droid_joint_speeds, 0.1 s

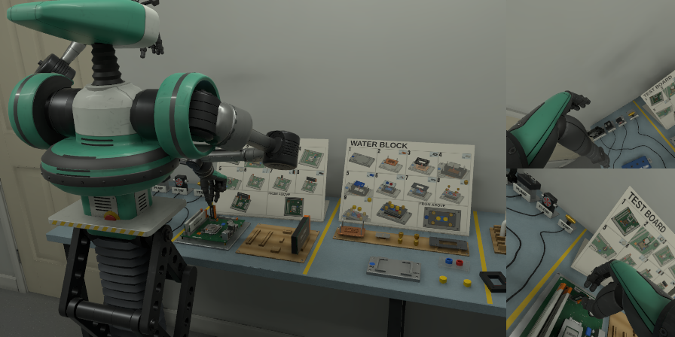R joints 58 31 -91 105 21 -76 86, 439 -28 102, 0 0 -100, 100 -3 0, 17, tips 15 31 124, 24 62 125, 7 63 126, -10 42 59, -22 40 53. L joints 101 37 -54 83 66 -105 36, 532 199 600, 0 0 -100, -100 0 0, 96, tips 15 12 123, 21 -106 124, 4 -106 125, -13 -107 122, -28 -104 102. Torso joints 403. Base. Camera -898 -684 735, 88 33 -33, 33 -94 -5

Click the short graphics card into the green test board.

[0.02, 0.00, 0.03, 0.04, 0.03, -0.04, -0.02, 0.83, 0.000, 0.000, 0.000, 0.000, 0.000, 0.000, 0.000, 0.000, 0.000, 0.000, -0.008, 0.018, 0.000, -0.002, 0.015, 0.00, 0.00, 0.00, -0.01, 0.00, 0.00, 0.00, 0.00, 0.000, 0.000, 0.000, 0.000, 0.000, 0.000, 0.000, 0.000, 0.000, 0.000, 0.000, 0.000, 0.000, 0.000, 0.000, -0.001, 0.000, 0.000, 0.00]
